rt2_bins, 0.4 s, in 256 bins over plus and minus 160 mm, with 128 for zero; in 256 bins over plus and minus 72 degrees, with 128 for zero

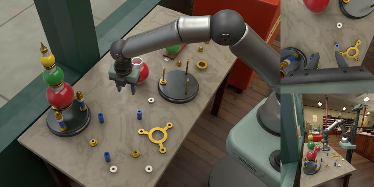R 527 353 171, 2 -5 -100, -87 -50 0, 50. Base. Camera -106 814 1085, 49 -41 -77, -67 -74 -3

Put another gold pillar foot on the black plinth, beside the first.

0 124 203 107 147 139 129 140 128 128 128
